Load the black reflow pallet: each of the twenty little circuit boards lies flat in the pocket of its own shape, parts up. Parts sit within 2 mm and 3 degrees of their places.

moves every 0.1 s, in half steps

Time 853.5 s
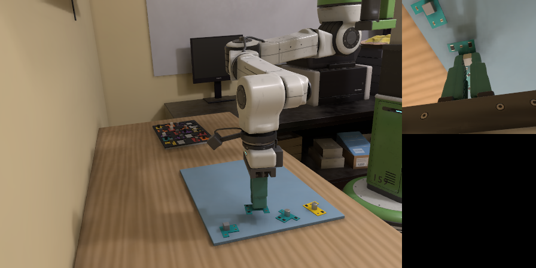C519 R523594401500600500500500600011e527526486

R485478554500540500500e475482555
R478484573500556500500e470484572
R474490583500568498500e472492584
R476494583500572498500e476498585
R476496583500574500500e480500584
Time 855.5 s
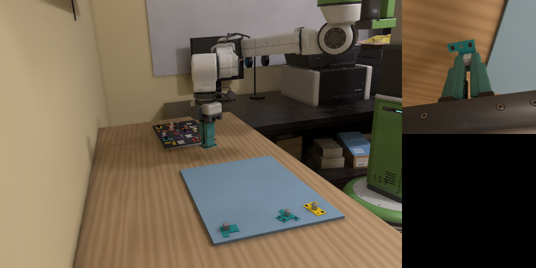C519 R498590486500600500552500414011e526525566

R476500583500574498500
R476500583500574500500
R474500583502574500500e532500552
R474500583502574500500e532496550
R476500583500574500500e535500548
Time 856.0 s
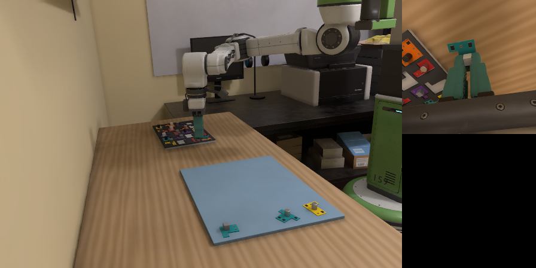C519 R491590508500600500487500401011e534526580

R476500583500574500500e537508547
R474500583500574500500e534506540
R476504583500576500500e534508538
R476504583500576500500e531506534
R476506583500574500500e531506532
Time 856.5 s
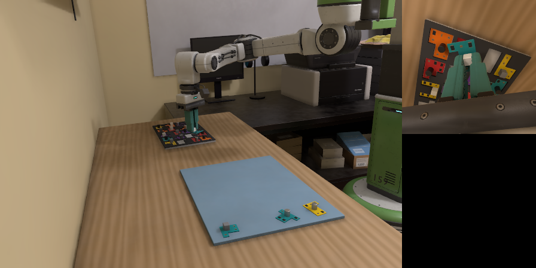C519 R485591530500600500427500431011e543528591

R477508579500570500500e528506527
R478512573502564500500
R483518554502550500500
R490522535500532500500
R495516517500516502500
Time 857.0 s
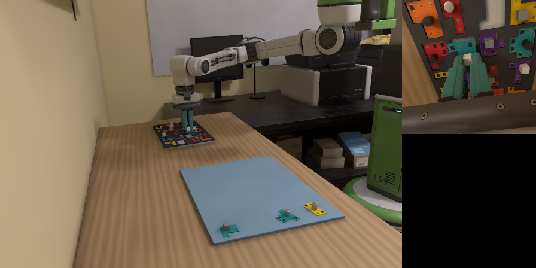C519 R480595544500600500405500470011e549531596

hold
hold
hold
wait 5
R502512498
R503524496
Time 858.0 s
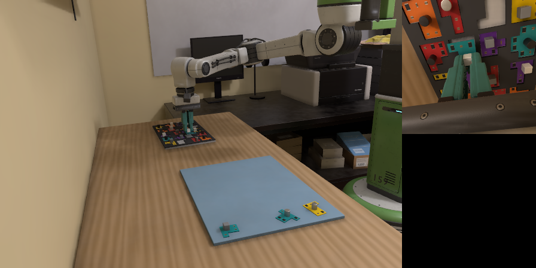C519 R480597544500600500404500471011e549532596

R500524498
R500514500
R500508500
hold
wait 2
R500498500500500500510
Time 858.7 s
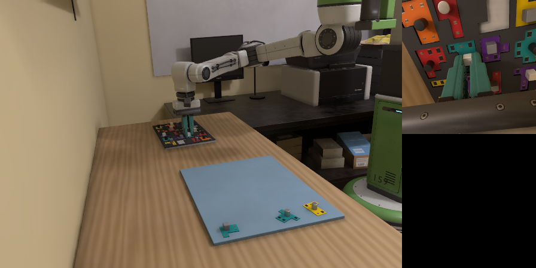C519 R480600544500600500404500471011e549535596

R500498500500500498508
hold
hold
hold
hold
